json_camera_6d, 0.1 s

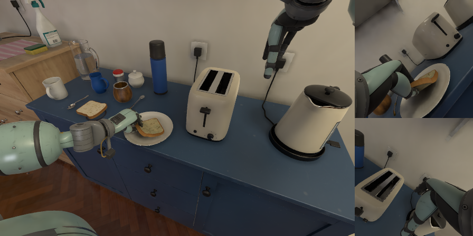R 228 -137 410, 1 75 66, 39 -61 69, 96, tips 15 -12 123, 21 106 124, 4 106 125, -13 107 122. L -149 34 638, 22 31 93, -55 82 -14, 0, tips 15 -38 125, 17 -53 126, 6 -43 72, -10 -41 64. Camera 488, -1 -75 -66
{"right": {"position": [0.228, -0.137, 0.410], "rotation": [-0.922, -0.252, 0.295, 0.388, -0.609, 0.692], "gripper": 0.096, "thumb": [0.015, -0.012, 0.123], "index": [0.021, 0.106, 0.124], "middle": [0.004, 0.106, 0.125], "ring": [-0.013, 0.107, 0.122]}, "left": {"position": [-0.149, 0.034, 0.638], "rotation": [0.804, 0.483, -0.347, -0.554, 0.820, -0.143], "gripper": 0.000, "thumb": [0.015, -0.038, 0.125], "index": [0.017, -0.053, 0.126], "middle": [0.006, -0.043, 0.072], "ring": [-0.010, -0.041, 0.064]}}

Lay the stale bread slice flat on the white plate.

{"right": {"position": [0.228, -0.137, 0.410], "rotation": [-0.922, -0.252, 0.295, 0.388, -0.609, 0.692], "gripper": 0.096, "thumb": [0.015, -0.012, 0.123], "index": [0.021, 0.106, 0.124], "middle": [0.004, 0.106, 0.125], "ring": [-0.013, 0.107, 0.122]}, "left": {"position": [-0.154, 0.044, 0.643], "rotation": [0.802, 0.469, -0.370, -0.546, 0.826, -0.138], "gripper": 0.006, "thumb": [0.015, -0.030, 0.124], "index": [0.015, -0.063, 0.125], "middle": [0.006, -0.043, 0.074], "ring": [-0.010, -0.041, 0.066]}}
